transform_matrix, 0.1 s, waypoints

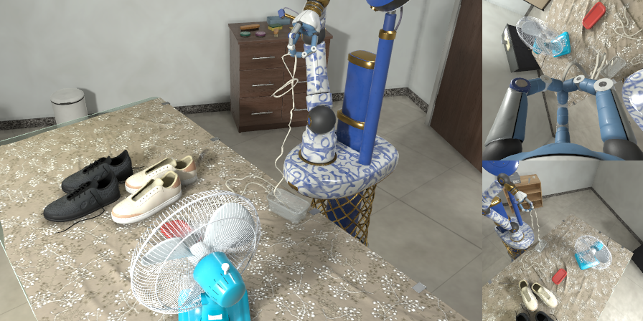R 321 89 620, 66 23 -71, -72 -9 -69, 0, tips 0 -8 134, 6 5 134, -7 4 134. Camera 1307 1118 1154, -50 -67 -55, -80 60 0
matrix: 0.220 -0.717 0.662 0.321 -0.970 -0.088 0.227 0.089 -0.104 -0.692 -0.715 0.620; gripper: 0.000; thumb: 0.000 -0.008 0.134; index: 0.006 0.005 0.134; middle: -0.007 0.004 0.134

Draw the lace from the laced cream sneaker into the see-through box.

matrix: 0.103 -0.765 0.635 0.317 -0.955 0.103 0.280 0.112 -0.279 -0.636 -0.720 0.596; thumb: 0.000 0.000 0.127; index: -0.004 -0.002 0.125; middle: 0.003 -0.002 0.125
